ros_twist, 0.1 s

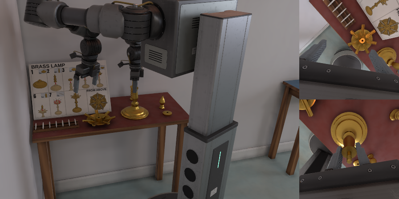R 449 -69 853, 0 0 -100, 71 -70 0, 33. L 457 235 943, 24 4 -97, 22 -98 2, 110. Base. Camera -706 910 1496, 66 -62 -42, -67 -74 4

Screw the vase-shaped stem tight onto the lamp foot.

right_twist: {linear: {x: 0.001, y: 0.000, z: 0.000}, angular: {x: -0.01, y: 0.06, z: -2.25}}
right_gripper: {position: 0.000}
left_twist: {linear: {x: 0.000, y: 0.000, z: 0.000}, angular: {x: 0.00, y: 0.00, z: 0.00}}
left_gripper: {position: 0.110}
cmd_vel: {linear: {x: 0.000, y: 0.000}, angular: {z: 0.00}}
